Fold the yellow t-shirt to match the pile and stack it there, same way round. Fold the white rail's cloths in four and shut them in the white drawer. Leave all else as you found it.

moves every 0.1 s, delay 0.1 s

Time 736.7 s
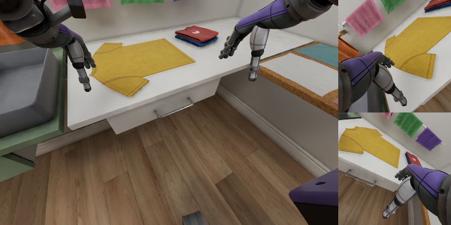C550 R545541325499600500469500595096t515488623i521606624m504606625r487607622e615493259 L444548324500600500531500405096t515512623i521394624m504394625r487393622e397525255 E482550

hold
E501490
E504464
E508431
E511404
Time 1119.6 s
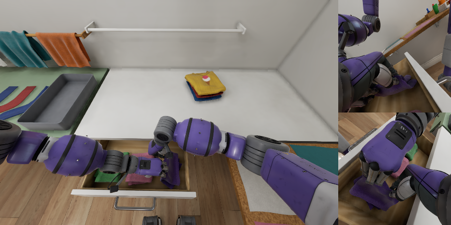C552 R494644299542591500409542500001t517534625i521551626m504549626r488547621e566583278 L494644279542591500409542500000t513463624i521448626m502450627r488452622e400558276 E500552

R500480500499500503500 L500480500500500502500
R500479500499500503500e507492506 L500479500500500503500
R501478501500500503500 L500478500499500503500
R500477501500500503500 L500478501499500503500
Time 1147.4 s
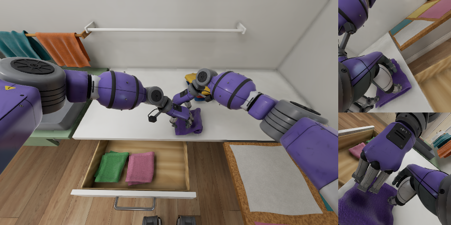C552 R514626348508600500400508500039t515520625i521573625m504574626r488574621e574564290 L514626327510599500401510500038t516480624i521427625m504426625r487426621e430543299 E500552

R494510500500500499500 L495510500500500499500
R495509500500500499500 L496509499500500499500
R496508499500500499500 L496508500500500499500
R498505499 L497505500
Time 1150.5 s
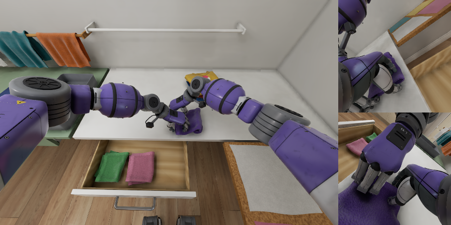C552 R511634348509600500400509500038t515519624i521572625m504573625r488574621e569567291 L512634327511599500401511500038t516480624i521427625m504427625r487426621e429551297 E500552

R501504500 L500503500500500499500t499500501
Rt501502500i500502501
R501503500
Rt501502500 L500503500
hold
Lm501500500
Ri500503500
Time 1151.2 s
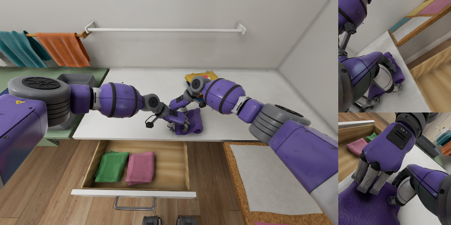C552 R512634348509600500400509500038t515521624i521573625m504574625r488574621e569567291 L512634327512599500401512500038t515480625i521427625m505427625r487426621e429551297 E500552

Lt498500500
Ri500499500m500499500r500499500 Lt499498500m500501500r500501500
Rt500504500i500496500m500495500r500496500 Lt499494499i500504500m499505500r500505500
hold
R501504500i500495500m500495500r500496500 Lt500494500i500504500m500505500r500505500
Rt500504500i500495500m500495500r500496500 Li500504500m500505500r500505500
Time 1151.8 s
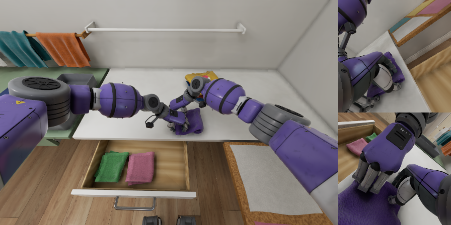C552 R511634348509600500400509500031t515523624i521569625m504568625r488569621e569567290 L512634327512599500401512500028t515475624i521431625m504432625r487432622e429551297 E500552

Ri500495500m500495500r500496500 Lt500497500i500504500m500505500r500505500
Rt500504500i500495500m500495500r500496500 Lt500495500i500504500m500505500r500505500
Rt500505500i500495500m500495500r500496500 Lt500495500i500505500m500505500r500505500
Ri500495500m500495500r500496500 Lt500495500i500505500m500505500r500505500
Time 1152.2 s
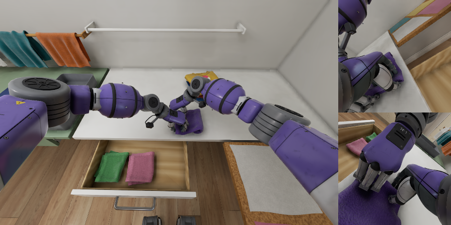C552 R512634348509600500400509500024t515524624i521564626m504562625r488565621e569566291 L512634327512599500401512500021t515471625i521435625m504437625r487437622e429551297 E500552

Rt500506500i500494500m500495500r500496500 L499503500t500495500i500505500m500505500r500505500
Rt500501500i500494500m500495500r500496500 L499504500t500494500i500505500m500505500r500505500
Ri500494500m500495500r500496500 Lt500494500i500505500m500505500r500505500
Ri500493500m500494500r500496500 Lt500494500i500506500m500505500r500505500
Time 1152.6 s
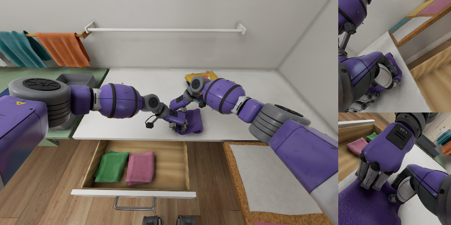C552 R512634348509600500400509500017t515524625i521557626m504556626r488559621e569566291 L512634327513599500401513500010t515466625i521440626m504442626r487444622e429551297 E500552

Ri500493499m500494499r500496500 Lt500493500i500507500m500506500r500506500
Ri500492498m500493499r500495500 Lt500492499i500508499m500500499r500506500
Ri500492498m500493499r500495500 L498504499t501490499i500509499r500506500
Rm500494499r500495500 Lt501490498i500507498m500502499r500503499
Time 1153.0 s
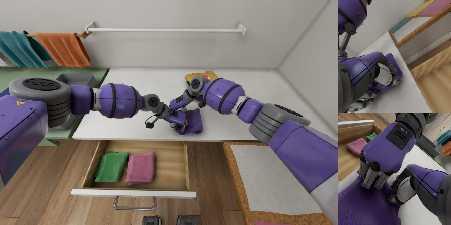C552 R511634348509600500400509500014t516523625i522552626m504551627r488553622e569566291 L512634327513599500401513500004t514462626i521444627m504442625r487450623e429551297 E500552

Rt500507499i499496499m500497499r500494500 Lt503479492i499513495m501508498
Rt501523494i498489495m501493496r500494500 Lt505466483i498521490m501513496r501503499
Rt503537487i497482491m501489494 Lt506458476i498524487m501514494
Rt504543481i498478488m501487492 L498503499
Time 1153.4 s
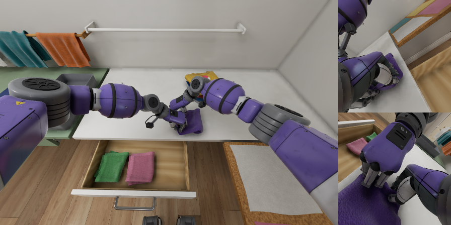C552 R512634348510600500400510500006t517528624i521549625m503549626r488547622e569566291 L512634327513599500401513500000t514458625i522446626m505446625r487451622e429551297 E500552

Rt503540482i497479489 L498504499t506461478
Ri497478489m502487493
Rt503539482
Rt502540482i497476488m499486493
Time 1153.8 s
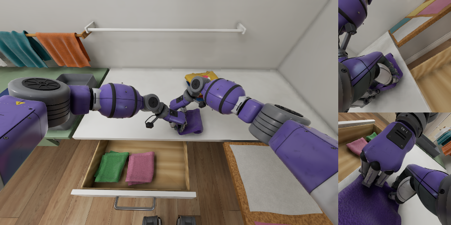C552 R512634348509600500400509500005t517530624i521550625m504549626r488547622e569566291 L512634327513599500401513500000t514457624i521445626m505446625r487451622e429551297 E500552

Rt503541481i497476487
R501504500i497475487m502486492
hold
hold
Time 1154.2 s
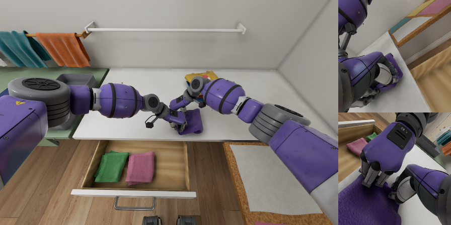C552 R512634348509600500400509500005t517529624i521549625m503549626r488547622e569566291 L512634327513599500401513500000t514457624i521445626m505446625r487451622e429551297 E500552

Rt503542480
R501503500
hold
R501504500
L499503499
hold
L499504499
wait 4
R501503500
hold
R501504500
hold
hold
hold
R502500500500500501500 L500501499499500503500
R504496500500500503500 L501498499499500505500
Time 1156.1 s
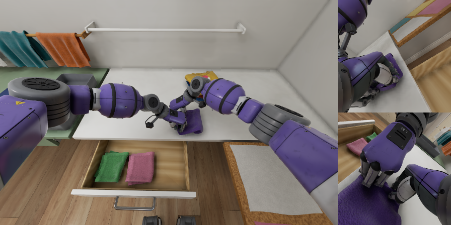C552 R512634348509600500400509500005t517529624i521549625m503549626r488547622e569566290 L512634327513599500401513500000t514457624i521445626m505446625r487451622e429550297 E500552

R506491500500500505500 L503494499499500506500
R507488500500500505500 L504491499500500506500
R507486500500500505500 L504488500500500507500
R508486500500500504500 L505487500500500506500
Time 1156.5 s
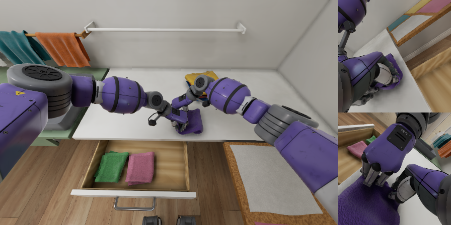C552 R514629347503600500400503500004t517530624i521550625m503549626r488547622e574566289 L513630327504600500400504500000t514457624i521445626m505446625r487451622e434541301 E500552

R508485501 L506486500
R509484501 L507485500
R509484500 L508485499
R510485500 L509485499
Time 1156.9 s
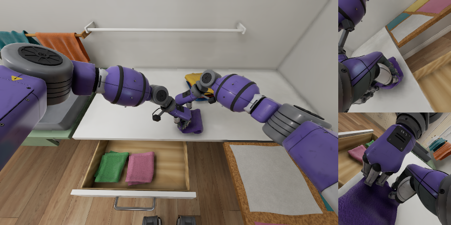C552 R518622347500600500400500500004t517530624i521550626m503549626r488547622e579564288 L516623327500600500400500500000t514457624i521445626m505446625r487451623e437535302 E500552

R509486501 L509486499
R508488501 L509487500
R507490501 L509489500
R506492501 L508491500
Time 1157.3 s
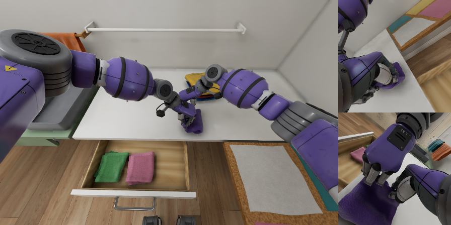C552 R520618347500600500400500500004t517530624i521550626m503549626r488547622e582562288 L520618327500600500400500500000t514457624i521445626m505446625r487451623e439531303 E500552

R504495501 L504494500
R501498500
hold
hold
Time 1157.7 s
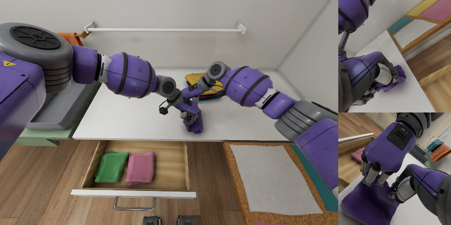C552 R522616347500600500400500500004t517530624i521550626m503549626r488547622e583561288 L521616327500600500400500500000t514457624i521445626m505446625r487451622e440530303 E500552

R503496500 L503496500
R507490501 L507491500
R509486501 L509486500
R510484501 L510484500
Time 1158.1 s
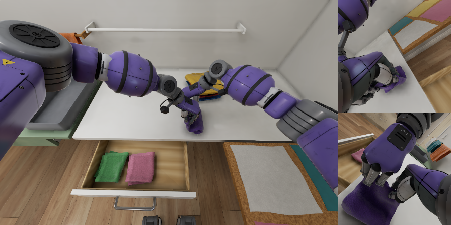C552 R524612348500600500400500500004t517530624i521550626m503549626r488547622e584559287 L524613327500600500400500500000t514457624i521445626m505446625r487451622e442527303 E500552

R511482500 L511482500
R511480500 L511480500
R511477500 L511478500
R509476500 L510477499
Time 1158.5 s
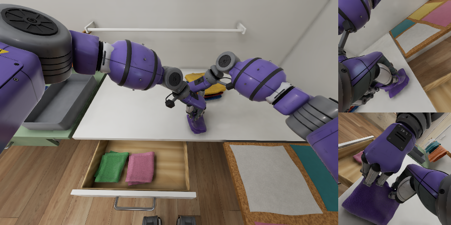C552 R528604348500600500400500500004t517530624i521550625m503549626r488547622e588555287 L528604327500600500400500500000t514457624i521445626m505446625r487451622e444522303 E500552

R509475500 L508475499
R507475499 L507474499
R506475499 L507475499
R506475499 L507475499
